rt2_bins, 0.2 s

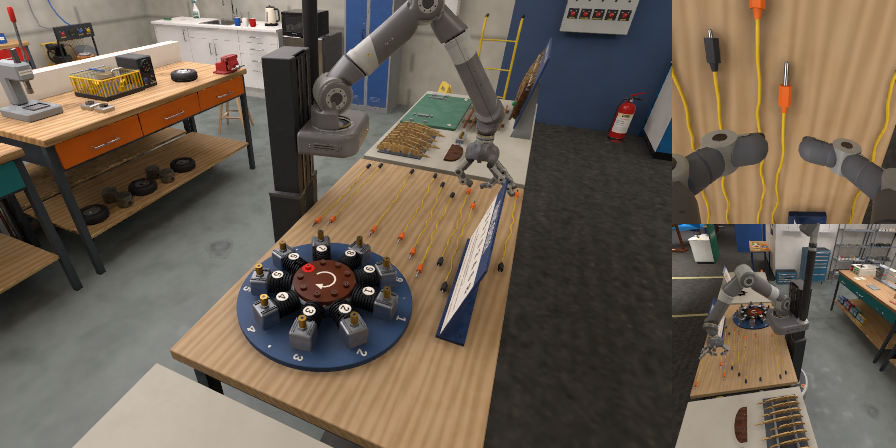R 585 84 939, 2 -1 -100, 98 -19 2, 24, tips 0 -25 158, 30 124 157, 0 22 160, -30 124 157. Base. Camera 410 -1305 1644, -21 80 -56, 97 25 0

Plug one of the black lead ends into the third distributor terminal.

0 133 133 111 129 128 119 215 128 128 128 128 128 128 128 128 128 128 128 128 128 128 128
